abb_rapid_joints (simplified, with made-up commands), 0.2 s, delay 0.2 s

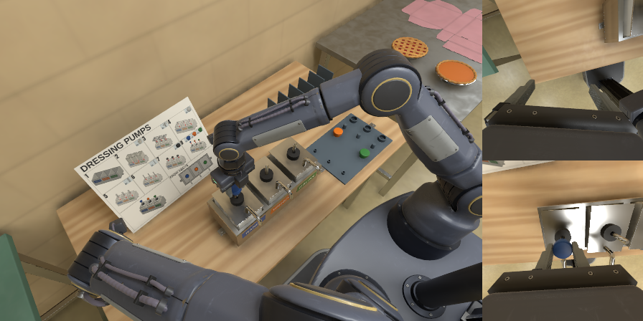R joints -41 63 1 68 -18 63 51, 464 152 219, 0 0 -100, 0 -100 0, 36. L joints 9 9 -25 101 -14 60 -47, 359 448 303, 0 0 -100, -35 -94 0, 110. Torso joints 587. Base. Camera 157 346 906, 45 -32 -83, -64 -76 -5
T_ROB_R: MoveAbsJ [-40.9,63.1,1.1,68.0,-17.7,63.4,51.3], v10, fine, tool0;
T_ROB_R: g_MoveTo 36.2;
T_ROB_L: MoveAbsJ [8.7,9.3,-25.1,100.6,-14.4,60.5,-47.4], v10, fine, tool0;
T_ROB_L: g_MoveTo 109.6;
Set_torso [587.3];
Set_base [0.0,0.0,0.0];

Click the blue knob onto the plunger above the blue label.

T_ROB_R: MoveAbsJ [-40.8,63.0,1.1,68.2,-17.7,63.5,51.3], v10, fine, tool0;
T_ROB_R: g_MoveTo 48.2;
T_ROB_L: MoveAbsJ [8.7,9.3,-25.1,100.7,-14.5,60.4,-47.4], v10, fine, tool0;
Set_base [0.0,0.1,0.0];
